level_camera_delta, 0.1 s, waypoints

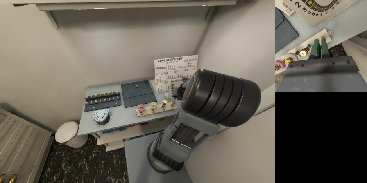R 292 532 429, 7 92 39, 99 0 -16, 7. Base. Camera 664, 0 75 67, 100 0 0

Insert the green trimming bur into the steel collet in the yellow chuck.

R500505501500501500493 B500500500
